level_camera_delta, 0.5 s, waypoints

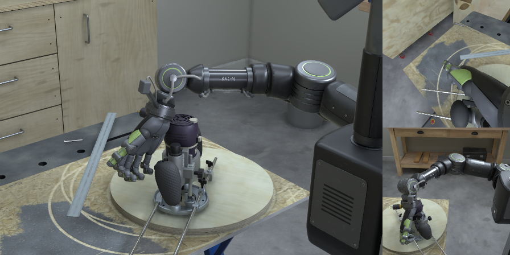R -96 645 1158, 17 66 -73, -73 58 35, 0, tips 62 87 74, 25 81 94, 5 85 99, -15 80 95, -35 70 83. Camera 1612, 0 42 91, 100 -1 0

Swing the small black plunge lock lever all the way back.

R514494493502498501500t500500500i500500500m500500500r500500500l501500500
